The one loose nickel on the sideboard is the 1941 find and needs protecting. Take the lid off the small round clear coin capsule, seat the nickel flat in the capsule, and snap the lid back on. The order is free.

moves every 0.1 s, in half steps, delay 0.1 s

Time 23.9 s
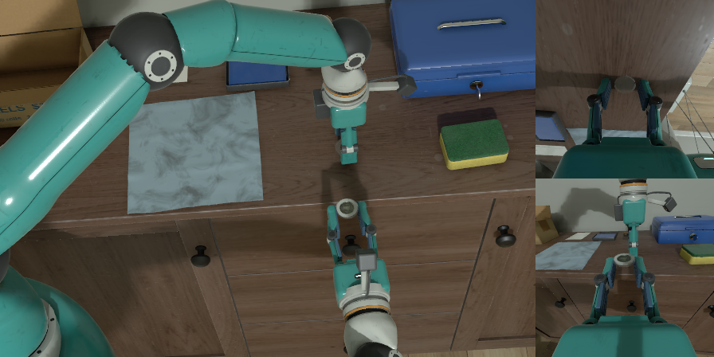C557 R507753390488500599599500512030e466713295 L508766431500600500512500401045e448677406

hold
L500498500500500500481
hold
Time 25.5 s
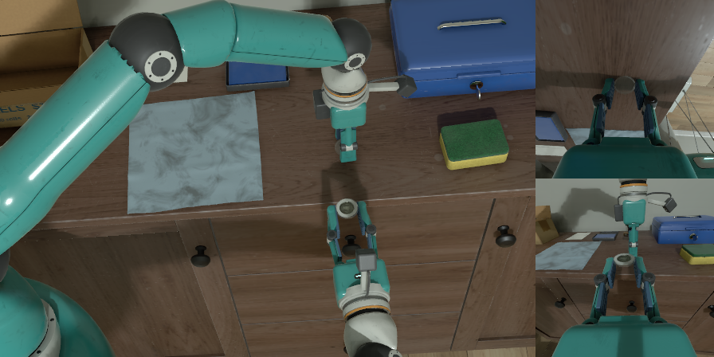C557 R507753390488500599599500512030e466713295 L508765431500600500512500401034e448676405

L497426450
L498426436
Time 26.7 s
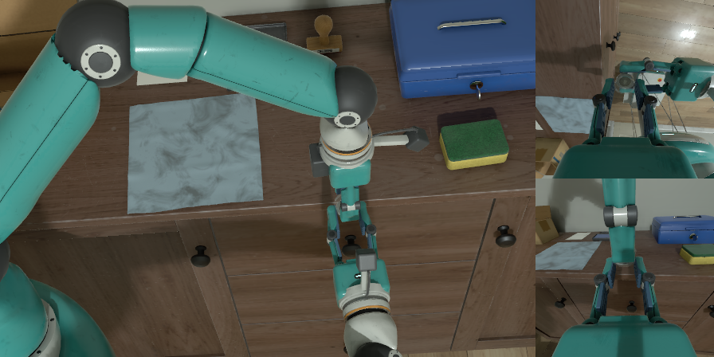C557 R507753390488500599599500512030e466713295 L507744391500600500512500401034e442654389

hold
hold
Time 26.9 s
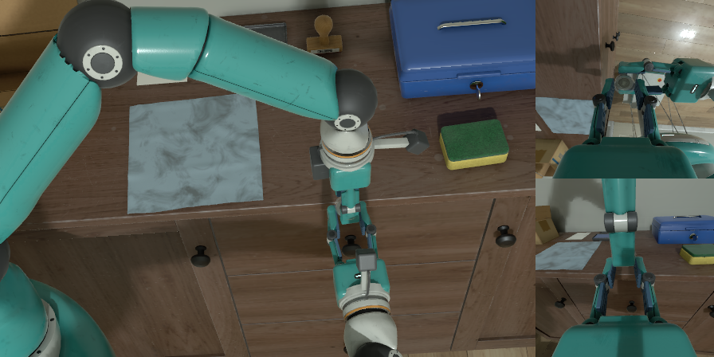C557 R507753390488500599599500512030e466713295 L507745391500600500512500401034e442654389

L498500501
L500504503
L500504500
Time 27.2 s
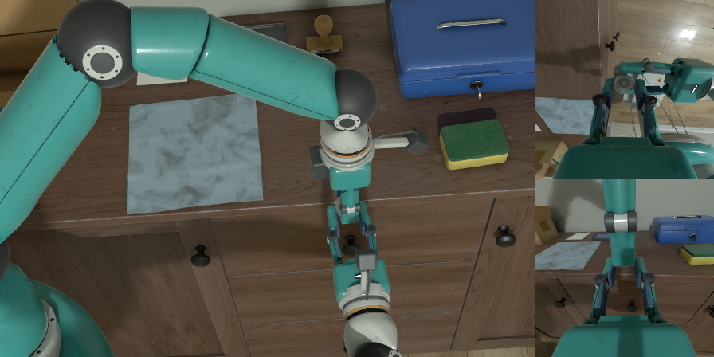C557 R507753390488500599599500512030e466713295 L507745391500600500512500401034e442654389

L500504500
L497504500
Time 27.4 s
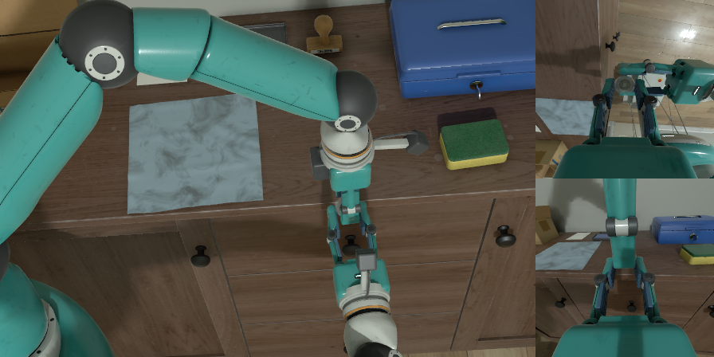C557 R507753390488500599599500512030e466713295 L507746391500600500512500401034e443654389

L498504501
L498506501
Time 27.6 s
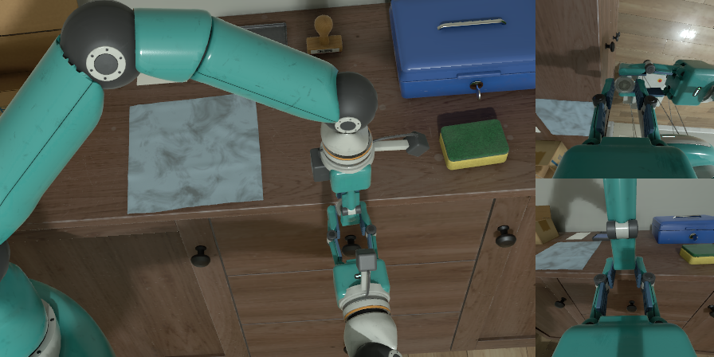C557 R507754390488500599599500512030e466713295 L507746391500600500512500401034e443655389

L499508498
L499510498
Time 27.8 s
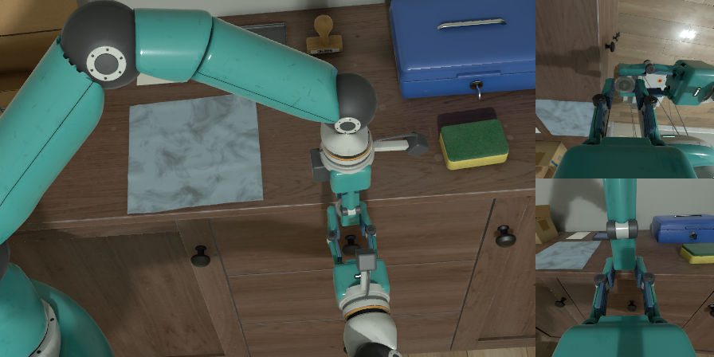C557 R507754390488501599599501512030e466713295 L507747391500600500512500401034e443655389

L497512500
hold
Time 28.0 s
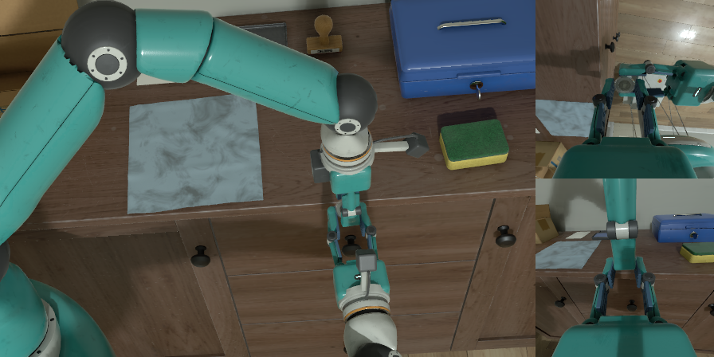C557 R507754390488501599599501512030e466713295 L507747391500600500512500401034e443655389

hold
hold
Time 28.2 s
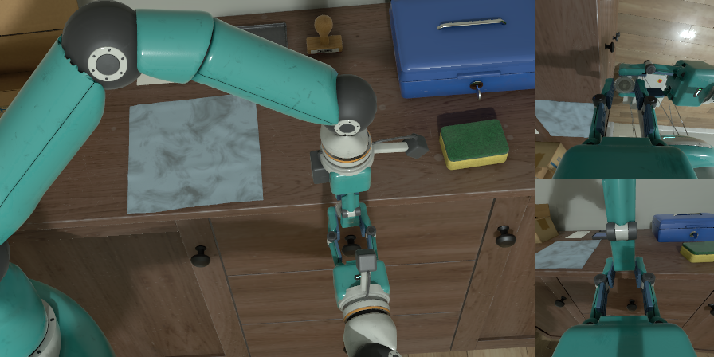C557 R507754390489501599599501511030e466713295 L507747391500600500512500401034e443655389

L500498500
R500488500503498497516 L500492500
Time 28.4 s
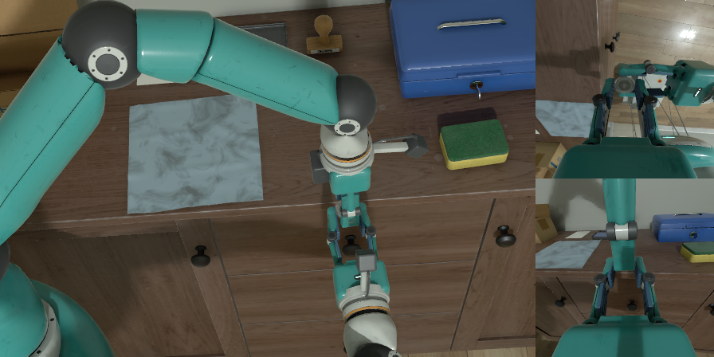C557 R507754390488501599599501512030e466713295 L507747391500600500512500401034e443655389

L497494500
R497498500500500500500 L497498500
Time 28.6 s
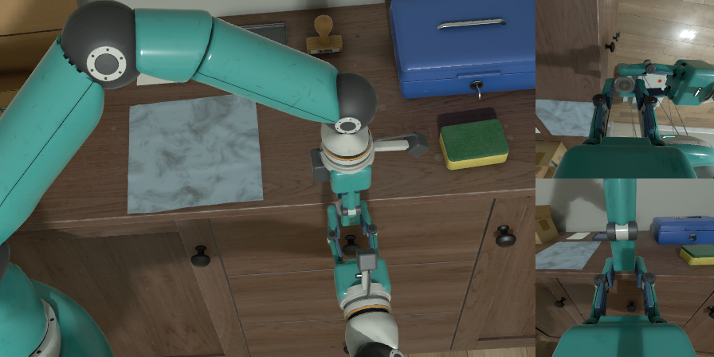C557 R507753390488500599599499512034e466713295 L507746391500600500512500401034e443655389

hold
R497500497 L500494503
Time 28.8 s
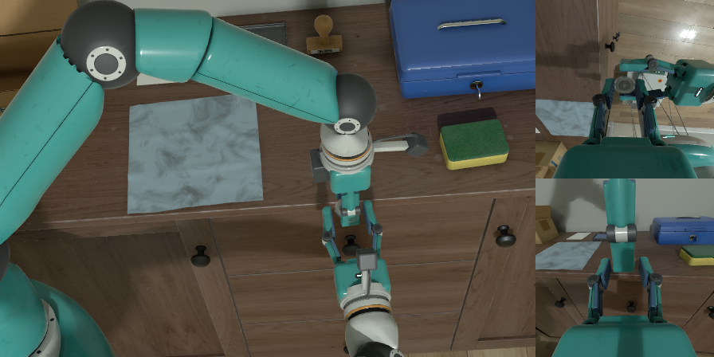C557 R507753390488500599599500512046e466713295 L507747391500600500512500401034e443655389

R500500487 L499480514
R502500475 L500468531
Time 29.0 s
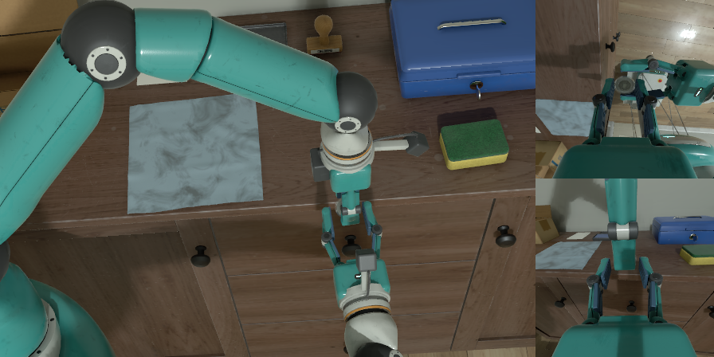C557 R507753390488500599599500512046e466713295 L507746392500600500512500401034e443655389

R503500458 L501474562
R506500445 L501492588
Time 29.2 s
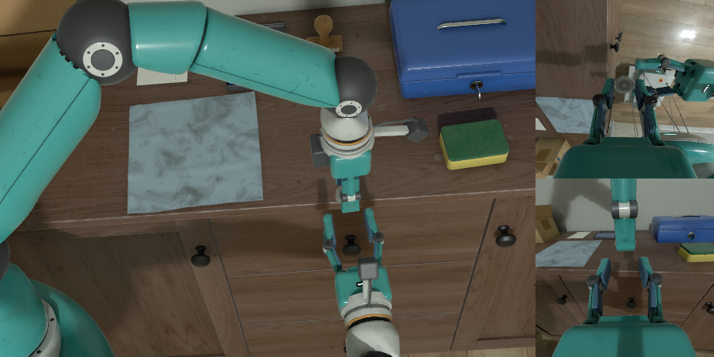C557 R507754386488500599599500512046e467712293 L507742396500600500512500401034e442654390

R508502435 L501518599
R507502434 L501536599
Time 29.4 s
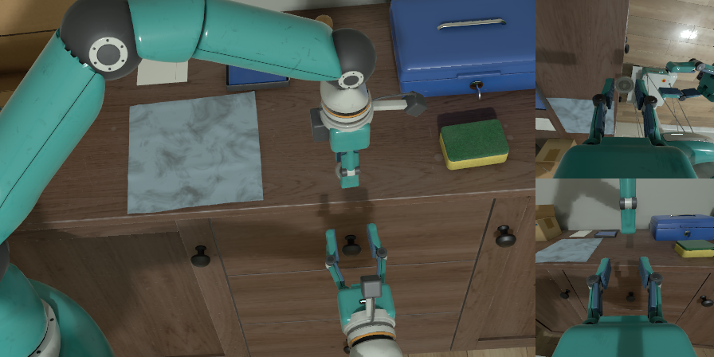C557 R508754379488500599599500512046e469709289 L507743407500600499512499401034e442656394

R506500442 L503552592
R503500458 L503562584
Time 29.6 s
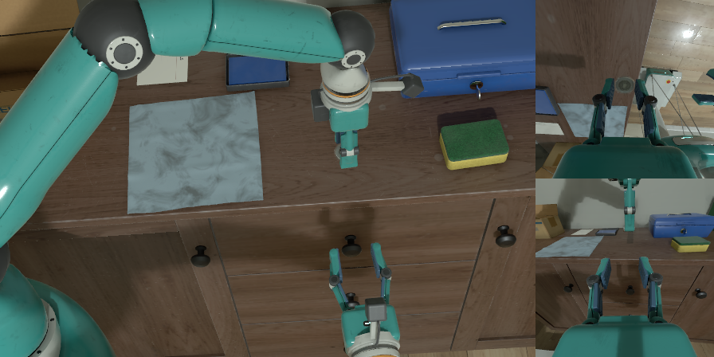C557 R509755372488500599599500512046e471707284 L508748418500600499512499401034e443661398

R502498477 L500568565
L499566545
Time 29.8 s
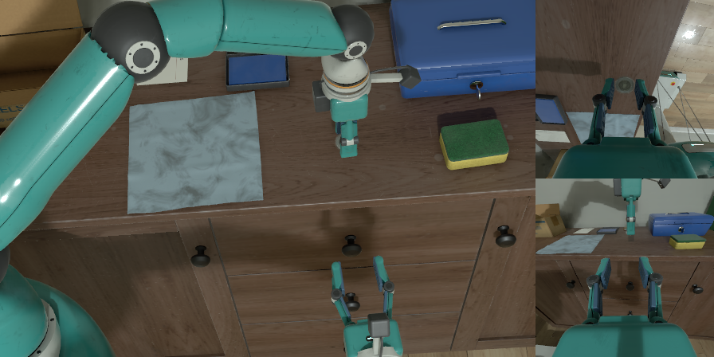C557 R509755368488500599599500512046e472706280 L508755427500600499512499401034e445668402

L501548523
L500526506502500499516
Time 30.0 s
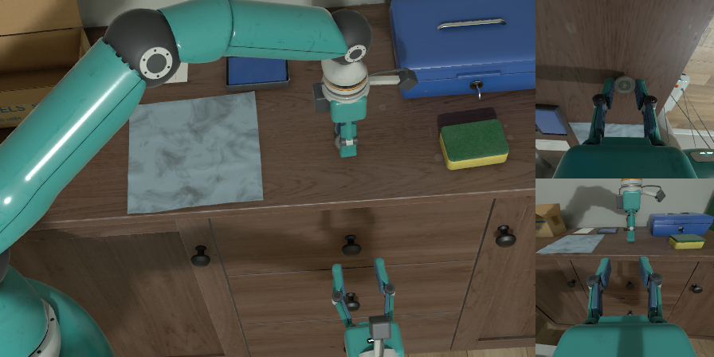C557 R510755368488500599599500512046e472706280 L508763431500600499512499401034e447674405

R497498500 L500510500
hold
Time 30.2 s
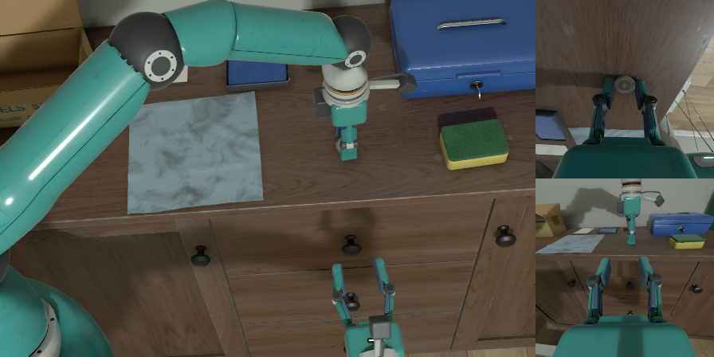C557 R510755368488500599599500512046e472706280 L508765431500600500512500401035e448677406

hold
hold
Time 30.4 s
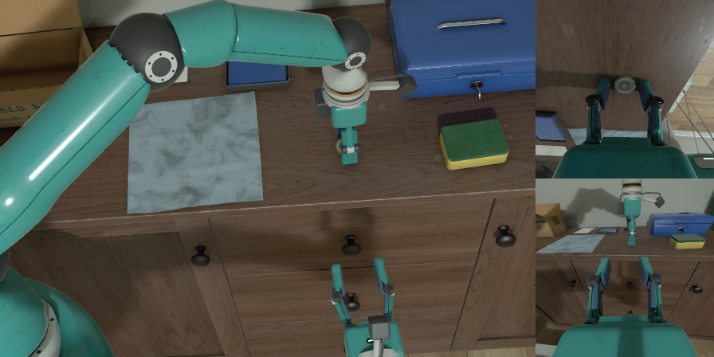C557 R509755368488500599599500512046e472706280 L508765431500600500512500401050e448677406

hold
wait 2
L497472500
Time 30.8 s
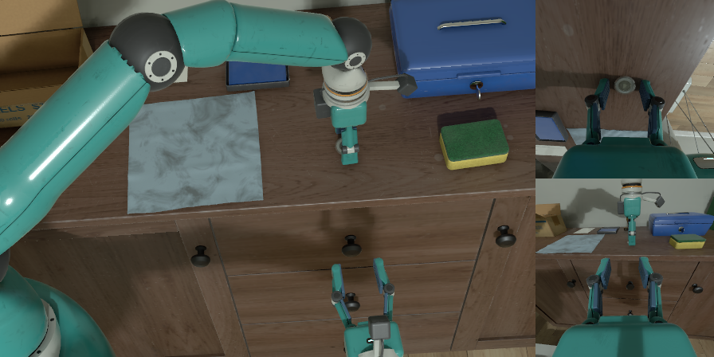C557 R509755368488500599599500512046e472706280 L508765431500600500512500401050e448677406

L497446500
L499424498
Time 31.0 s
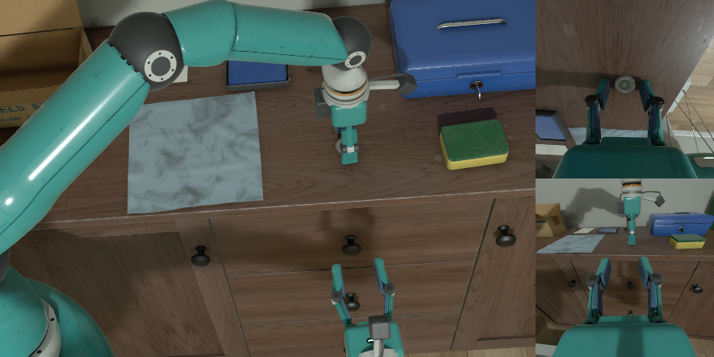C557 R509755368488500599599500512046e472706280 L508763431500600500512500401050e447676405

L499416498
L500422500
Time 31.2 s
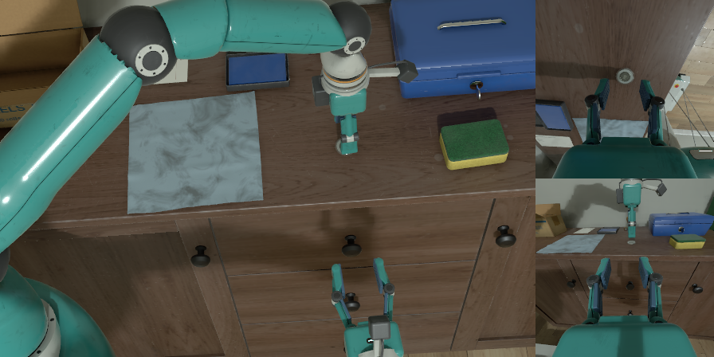C557 R509755368488500599599500512046e472706280 L508755431500600500512500401050e446672404

L499440498
L499466498
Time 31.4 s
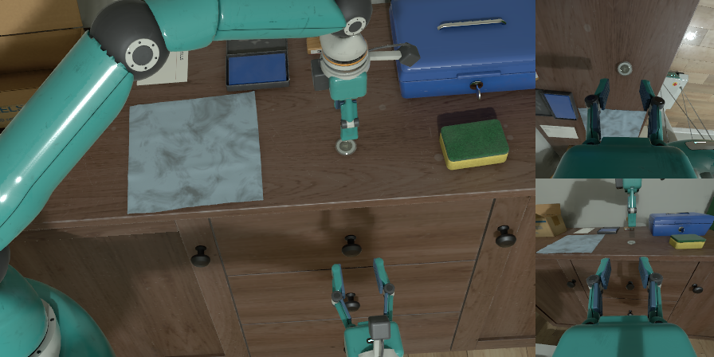C557 R509755368488500599599500512046e472706280 L508747431501600500512500401050e444668403

hold
hold
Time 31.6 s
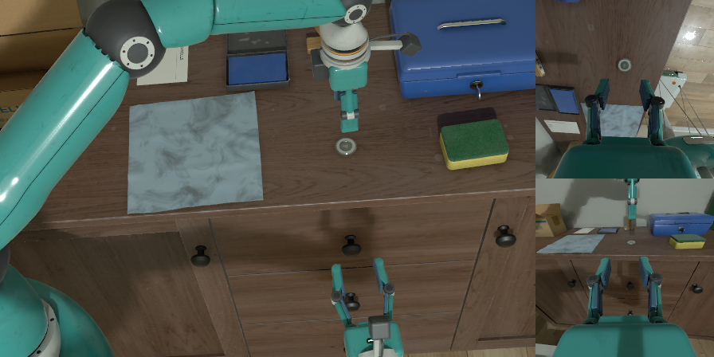C557 R509755368488500599599500512046e472706280 L508743431500600500512500401050e444667403

L498498501
hold
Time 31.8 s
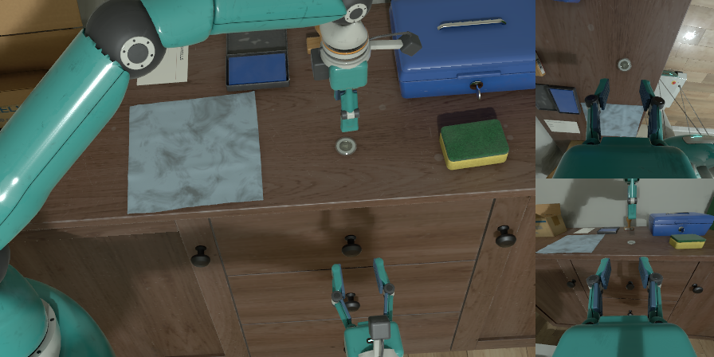C557 R509755368488500599599500512046e472706280 L508743431500600500512500401050e444667403

hold
hold
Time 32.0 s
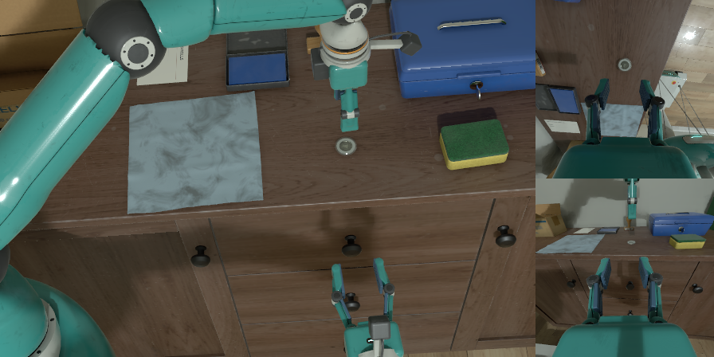C557 R509755368488500599599500512046e472706280 L508743431500600500512500401050e444667403

hold
hold
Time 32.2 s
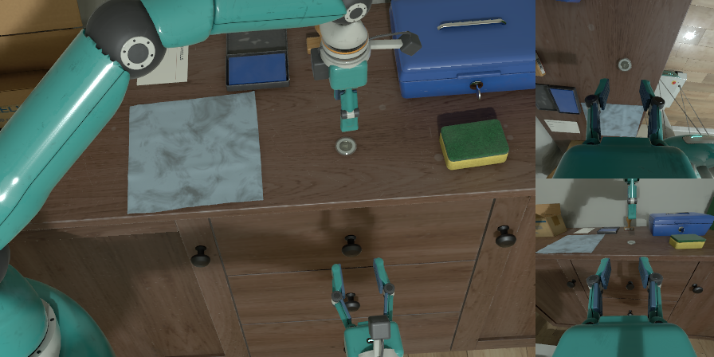C557 R509755368488500599599500512046e472706280 L508743431500600500512500401050e444667403

hold
hold
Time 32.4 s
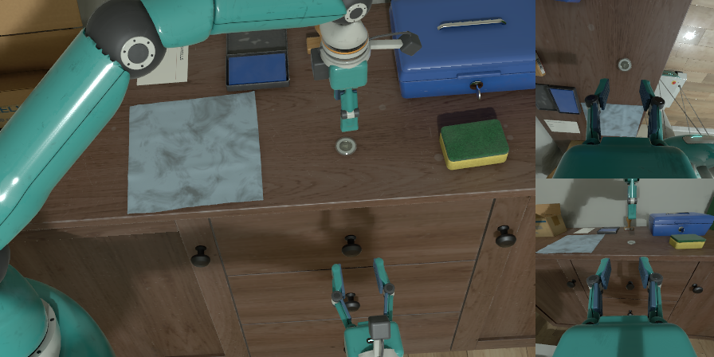C557 R509755368488500599599500512046e472706280 L508743431500600500512500401050e444667403

done
